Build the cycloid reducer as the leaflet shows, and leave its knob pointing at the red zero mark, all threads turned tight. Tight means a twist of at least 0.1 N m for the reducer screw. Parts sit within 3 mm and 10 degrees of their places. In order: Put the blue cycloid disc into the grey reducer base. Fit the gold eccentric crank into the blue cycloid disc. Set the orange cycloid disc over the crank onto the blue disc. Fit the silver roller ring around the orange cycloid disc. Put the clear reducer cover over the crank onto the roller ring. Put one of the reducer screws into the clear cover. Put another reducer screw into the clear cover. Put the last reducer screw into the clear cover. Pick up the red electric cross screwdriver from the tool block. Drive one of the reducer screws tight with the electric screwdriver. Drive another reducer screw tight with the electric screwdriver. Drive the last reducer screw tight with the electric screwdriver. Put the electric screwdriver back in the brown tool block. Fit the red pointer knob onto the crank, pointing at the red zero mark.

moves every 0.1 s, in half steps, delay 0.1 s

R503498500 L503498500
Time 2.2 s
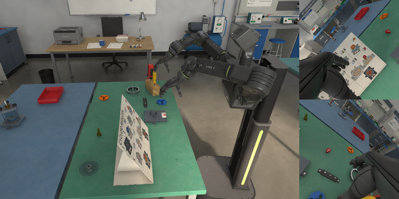C530 R520637589500600500401500511080t513490603i518589604m503590605r489590602l476588586e596593642 L527626484500600500599500490081t513510603i518411604m503410605r489410602l476412586e604578427

hold
Ri501500500r500491501l500498501
Rm501500500r500464495l502480506
Ri502500500m502500500r502446473l505455497
Rr502456456l506448473
Rl504466460
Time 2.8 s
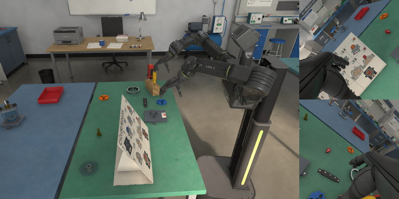C530 R520637589500600500401500511080t513490603i519589604m504590605r489554597l478566591e596593642 L527626484500600500599500490081t513510603i518411604m503410605r489410602l476412586e604578427

hold
Rl500500488
Rr500500498l501500498
R503512503500502500500r500500498l500500498
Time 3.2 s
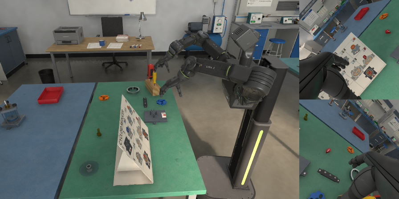C530 R520637589500600500401500511080t513489603i520589604m505590605r491533559l482532553e596593642 L527626484500600500599500490081t513510603i518411604m503410605r489410602l476412586e604578427

R504534505500504500500
R504564510500506500500r500500498
R505588515500508500500
R504606517500510500500e488538510
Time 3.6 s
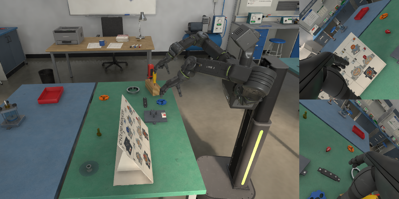C530 R521643590500600500401500513080t513489603i520589604m505590605r491533557l482532551e596596643 L527626484500600500599500490081t513510603i518411604m503410605r489410602l476412586e604578427

R507620520500512500500r500500499e487542509
R507626520500512500500e482548507
R507628520498514501500r500501499e481552506
R507628520500512503500e479554503
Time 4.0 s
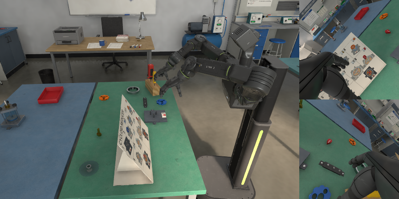C530 R521662593501600500402501519080t513489603i520589604m505590605r491533556l482532551e593603645 L527626484500600500599500490081t513510603i518411604m503410605r489410602l476412586e604578427

R509628519501512502500
R507624518501512502500
R506616513500512500500
R505600509498510501500
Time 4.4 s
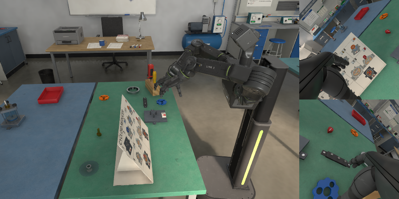C530 R522683596500600500403500526080t513489603i520589604m505590605r491534556l482532551e590613645 L527626484500600500599500490081t513510603i518411604m503410605r489410602l476412586e604578427

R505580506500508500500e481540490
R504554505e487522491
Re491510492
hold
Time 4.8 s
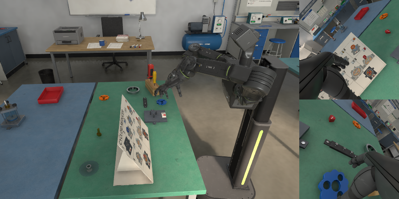C530 R522696597500600500405500530080t513489603i520589604m505590605r491534556l482532551e587618643 L527626484500600500599500490081t513510603i518411604m503410605r489410602l476412586e604579427

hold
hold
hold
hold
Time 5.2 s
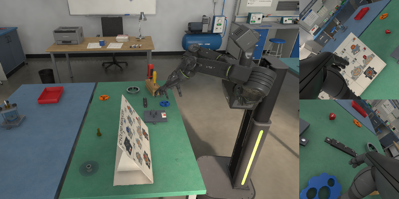C530 R522696597500600500405500530080t513489603i520589604m505590605r491534556l482532551e587618643 L527626484500600500599500490081t513510603i518411604m503410605r489410602l476412586e604579427

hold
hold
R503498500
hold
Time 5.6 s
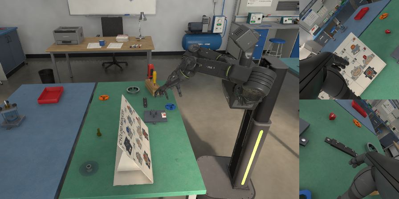C530 R522696597500600500405500530080t513489603i520589604m505590605r491534556l482532551e587618643 L527626484500600500599500490081t513510603i518411604m503410605r489410602l476412586e604579427

hold
R515498487498502501500
R528498471
R548498451
R558498439500502500500
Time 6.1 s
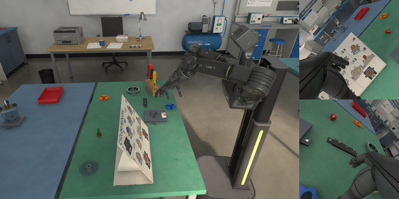C530 R526696594500600500405500531080t513489603i520589604m505590605r491534556l482532551e587618643 L527626484500600500599500490081t513510603i518411604m503410605r489410602l476412586e604579427

R564498434
R563500435500502500500e472502471
R554500443500502500500
R541500456
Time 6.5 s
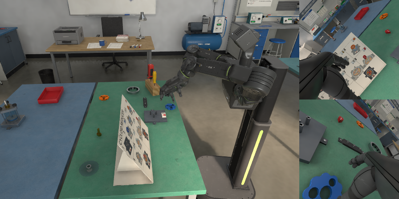C530 R535696583499600500405499532080t513489603i520589604m505590605r491534556l482532551e583619639 L527626484500600500599500490081t513510603i518411604m503410605r489410602l476412586e604578427

R527500474
hold
hold
hold
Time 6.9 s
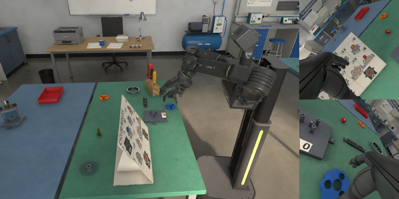C530 R538696580499600500405500533080t513489603i520589604m505590605r491534556l482532551e581619638 L527626484500600500599500490081t513510603i518411604m503410605r489410602l476412586e604578427

hold
R502514499
R503528500
R503538500
R501536502
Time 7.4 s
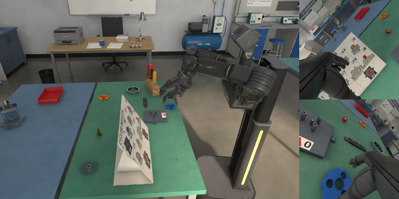C530 R538700580500600500405500533080t513489603i520589604m505590605r491534556l482532551e581621637 L527626484500600500599500490081t513510603i518411604m503410605r489410602l476412586e604578427

R501532502
R503528500
R503518500
hold
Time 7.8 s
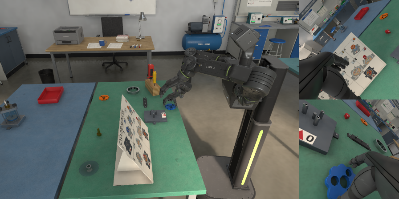C530 R538704580500600500405500533080t513489603i520589604m505590605r491534556l482532551e580624637 L527626484500600500599500490081t513510603i518411604m503410605r489410602l476412586e604578427

hold
Rt500503501i500495501m500497500
Rt500505501i500492501m500495500
Rm500495500
Rt500505501i500495500m500495500
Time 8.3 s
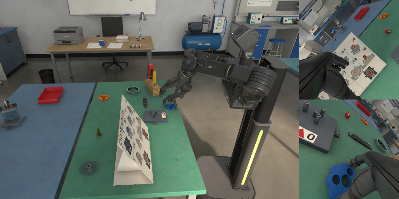C530 R538705580500600500405500533079t513493604i520583605m505586605r491534556l482532551e580625636 L527626484500600500599500490081t513510603i518411604m503410605r489410602l476412586e604578427

Rt500506500i500495500m500495500
Ri500498500m500495500
Rt500501500m500499500
Rt500505501i500497500m500498500r500500499l501501499
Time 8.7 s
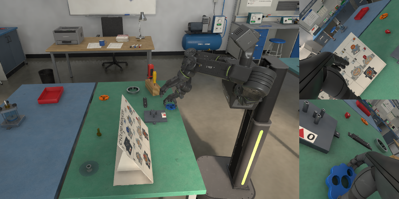C530 R538705580500600500405500533073t513496604i520580605m505582605r491534556l482532551e580625636 L527626484500600500599500490081t513510603i518411604m503410605r489410602l476412586e604578427

Rt500510502i500494501m500496500r500500497l501500498
Rt500511502l501500498
Rt500511501i499494500m500494500l501500498
Ri499494500r500500498l501500498
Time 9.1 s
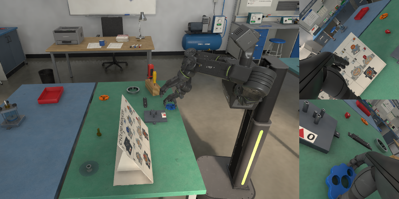C530 R538705580500600500405500533071t513497605i520579605m505582605r492534553l483533548e580625636 L527626484500600500599500490081t513510603i518411604m503410605r489410602l476412586e604578427

Rr500500498
Rr500500498l500500498
hold
Ri499495501r500500498l500500498
hold
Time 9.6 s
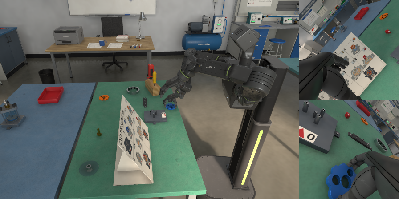C530 R538705580500600500405500533071t513497604i520578605m505582605r492534551l482533546e580625636 L527626484500600500599500490081t513510603i518411604m503410605r489410602l476412586e604578427

R500492500
R499480498m501494500r500501498l500501499
R491466492e496474495
R481456482500502500500
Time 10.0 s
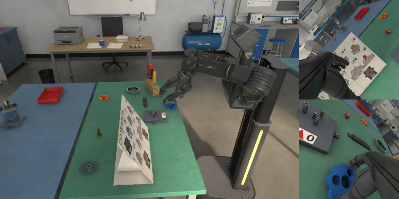C530 R538703580500600500405500532071t513497604i520578605m505582605r492534548l482534544e580623637 L527626484500600500599500490081t513510603i518411604m503410605r489410602l476412586e604578427

R463448463500504500500
R444446445500506500500r500501499l500501499e459452437
R427446431500506500500e451450416
R416450422500506500500e449456404
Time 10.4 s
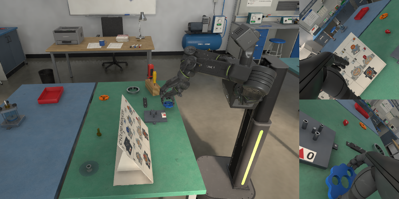C530 R530695572500600500406500535071t513497604i520578605m505582605r492535548l482534543e575617629 L527626484500600500599500490081t513510603i518411604m503410605r489410602l476412586e603578427

R410458414500508500500e450462390
R407466411498508501500e453476385
R409476412498508501500
R414488419500506503500
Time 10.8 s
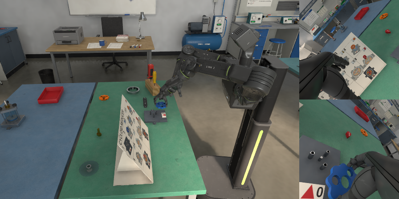C530 R515689559501600500408500539071t513497604i520578605m505582605r492535547l482535543e567612611 L527626484500600500599500490081t513510603i518411604m503410605r489410602l476412586e604578427

R428502432
R451520452500504503500
R472524474
hold
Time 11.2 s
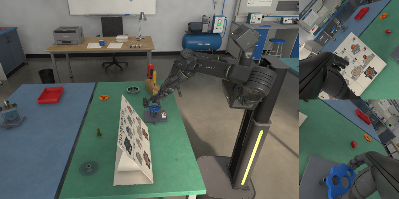C530 R505691549500600500409500541071t513497604i520578605m505582605r492535547l482535543e564616599 L527626484500600500599500490081t513510603i518411604m503410605r489410602l476412586e604578427

hold
R501502502
hold
R501500502
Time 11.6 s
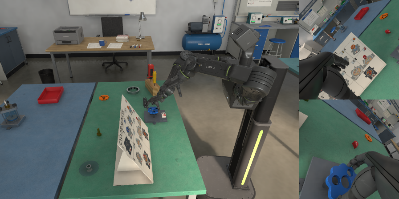C530 R505692549500600500409500542071t513497604i520578605m505582605r492535547l482535543e563618599 L527626484500600500599500490081t513510603i518411604m503410605r489410602l476412586e604578427

R501502502
R502514499
R503526497
R503536497
R504538499
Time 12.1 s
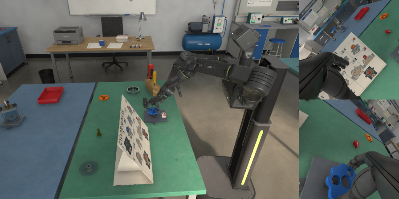C530 R505695548499600500409499542071t513497604i520578605m505582605r492535547l482535543e563620598 L527626484500600500599500490081t513510603i518411604m503410605r489410602l476412586e604578427

R503536503
R502532506
hold
R503510503
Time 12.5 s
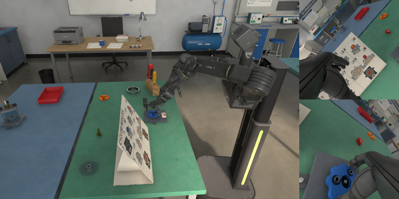C530 R505700548500600500409500541071t513497604i520578605m505582605r492535547l482535543e563623597 L527626484500600500599500490081t513510603i518411604m503410605r489410602l476412586e604578427

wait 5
R503500503
hold
hold
Rt499505501i499498500m501497500
Rt499500500i500499500m499500500
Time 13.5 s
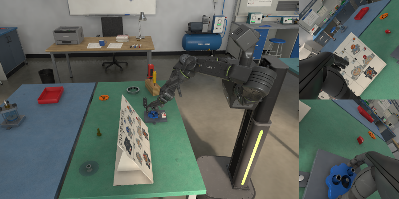C530 R505702549499600500409499541073t513495604i520579605m505582605r492535547l482535543e563624597 L527626484500600500599500490081t513510603i518411604m503410605r489410602l476412586e604578427

Rt500499500i500501500m500501500
Rt500499500i500502500m500502500
Rt500498500i500503500m500503500
Rt500498500i500503500m500503500
Rt500495499i499505500m500506500r500499502l500500501
Rr500499505l500499504
Ri500505499
Rl500499502
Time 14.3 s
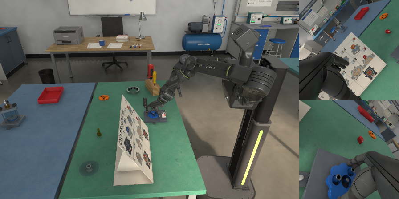C530 R505702549499600500409499542080t513490603i520586605m505589605r492534549l482534544e563624597 L527626484500600500599500490081t513510603i518411604m503410605r489410602l476412586e604578427

Ri500503499r500500502l500500501
Rl500500501
Rr500500502
Rr500500502l501499503
hold
Rl500500501
Rl500500501
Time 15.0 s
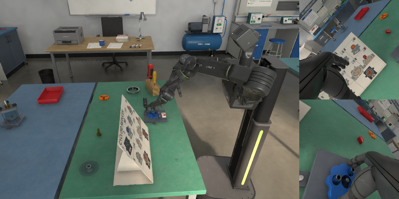C530 R505702549499600500409499542080t513489603i520589604m505590605r492534555l482533550e563624597 L527626484500600500599500490081t513510603i518411604m503410605r489410602l476412586e604578427

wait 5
R503486503
R503466503
R507444502
R516430500
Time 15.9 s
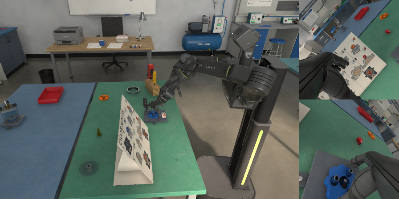C530 R505699549499600500409499542080t513489603i520589604m505590605r492534555l482533550e563623598 L527626484500600500599500490081t513510603i518411604m503410605r489410602l476412586e604578427

R537430497
R563440493e509448516
R579454493e512436511
R577466491e511442504
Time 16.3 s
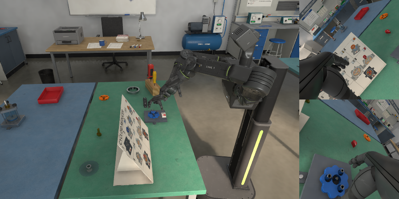C530 R513688548499600500409499541080t513489603i520589604m505590605r492534555l482533550e564613601 L527626484500600500599500490081t513510603i518411604m503410605r489410602l476412586e604578427

R560478496500500497500e508458501
R536488498
hold
hold
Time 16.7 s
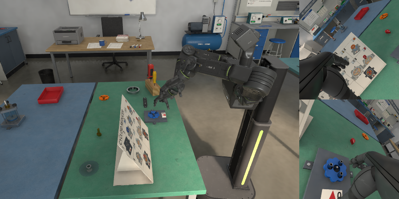C530 R520685547500600500409500541080t513489603i520589604m505590605r492534555l482533550e566608602 L527626484500600500599500490081t513510603i518411604m503410605r489410602l476412586e604578427

hold
hold
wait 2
B501498504
B503494513
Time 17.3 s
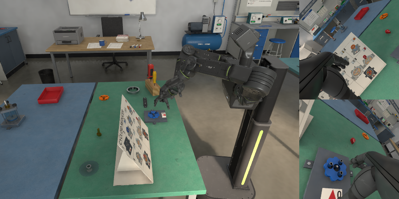C530 R520685547500600500409500541080t513489603i520589604m505590605r492534555l482533550e565608602 L527626484500600500599500490081t513510603i518411604m503410605r489410602l476412586e604578427

B505490524
B507486534
B510481543
B512477552
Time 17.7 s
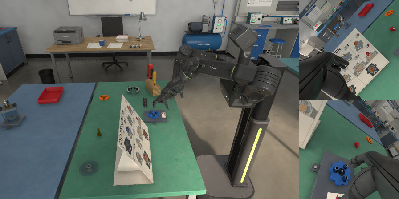C530 R517685540500600500405500533080t513489603i520589604m505590605r492534555l482533550e557608599 L530626478500600500600500499081t513510603i518411604m503410605r489410602l476412586e611578429

B514475560
B516472567
B518469573
B519467578
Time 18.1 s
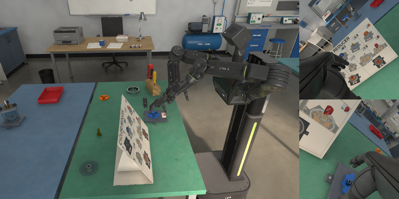C530 R512685527500600500401500514080t513489603i520589604m505590605r492534555l482533550e540608592 L537626468500600500598500518081t513510603i518411604m503410605r489410602l476412586e626578436

B520466581
B520465583
B520465584
B520466583
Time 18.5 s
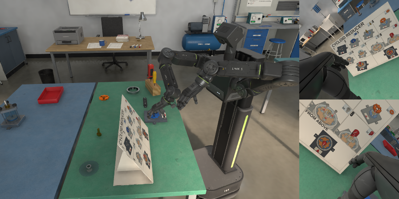C530 R510685509500600500400500490080t513489603i520589604m505590605r492534555l482533550e522608579 L548626458500600500591500541081t513510603i518411604m503410605r489410602l476412586e643578447

B520466581
B519467578
B518469574
B516472567
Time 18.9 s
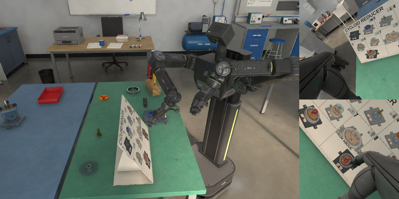C530 R512685494500600500405500470080t513489603i520589604m505590605r492534555l482533550e511608567 L559626451500600500581500558081t513510603i518411604m503410605r489410602l476412586e653578458

B514475560
B512478552
B510481544
B508485534
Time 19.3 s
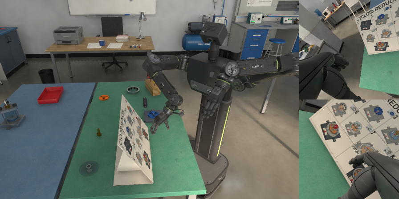C530 R515685481500600500411500455080t513489603i520589604m505590605r492534555l482533550e502608552 L569626448500600500570500571081t513510603i518411604m503410605r489410602l476412586e661578471

B505490524
B503495513
hold
hold
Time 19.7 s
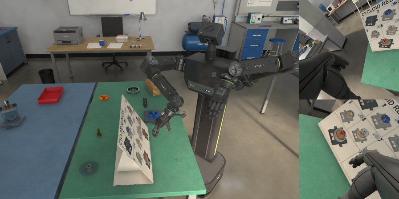C530 R517685477500600500414500449080t513489603i520589604m505590605r492534555l482533550e499608546 L573626447500600500566500575081t513510603i518411604m503410605r489410602l476412586e664578477

hold
hold
hold
hold
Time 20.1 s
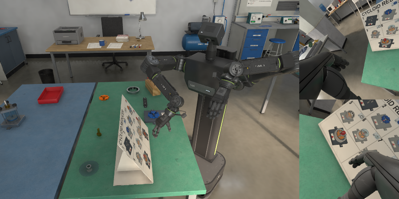C530 R517685477500600500414500449080t513489603i520589604m505590605r492534555l482533550e499608546 L573626447500600500566500575081t513510603i518411604m503410605r489410602l476412586e663578477

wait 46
R498488525500498500500t500510501i500492501m500494500
R496478551500496500500t500516501i500486501m500489500e485464532
R491464582500494500500t500516501i500486501m500487500e486426551
R488456605500492500500t500513500i500488500m501487500e485408568
